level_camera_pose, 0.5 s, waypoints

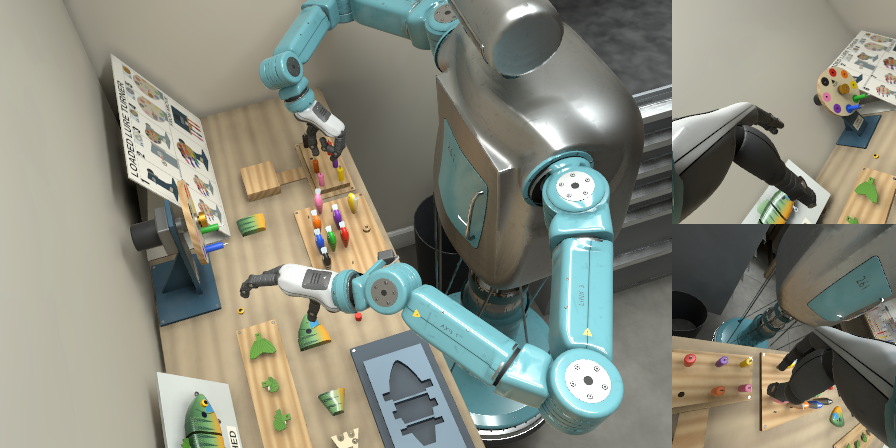R -105 1050 1042, -16 99 -6, 92 13 -37, 13, tips 15 27 125, 15 67 125, 6 43 74. L -160 918 576, -50 86 10, 83 51 -20, 96, tips 15 12 123, 21 -106 124, 4 -106 125. Base. Camera 1182, -6 78 62, 100 8 0
R474763510484599494592513463013t500500500i500500500m500500500 L460729394450586510583551480096t500500500i500500500m500500500 B500500500

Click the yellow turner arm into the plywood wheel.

R481780516500600500594500465013
